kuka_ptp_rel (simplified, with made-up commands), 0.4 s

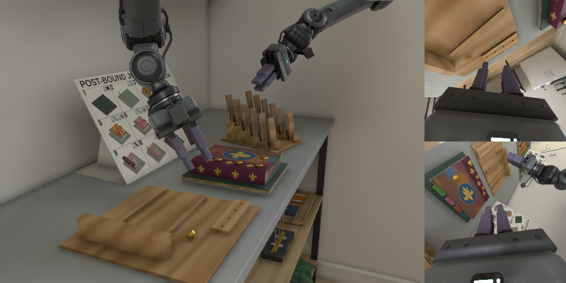R joints 5 75 -44 131 -22 0 133, 337 -145 1061, 30 79 -54, 16 52 84, 13. L joints 83 29 -121 88 -72 22 -78, 353 212 955, -52 1 -85, -60 -71 36, 32. Torso joints 662. Base. Camera 23 872 1220, 39 -87 -29, -91 -41 -1

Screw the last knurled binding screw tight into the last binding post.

R: PTP_REL {A1 -0.03, A2 -0.05, A3 -0.03, A4 -0.04, A5 0.01, A6 -0.01, A7 -0.06}
L: PTP_REL {A1 -1.47, A2 -4.58, A3 -10.99, A4 -18.07, A5 -3.93, A6 15.68, A7 16.39}
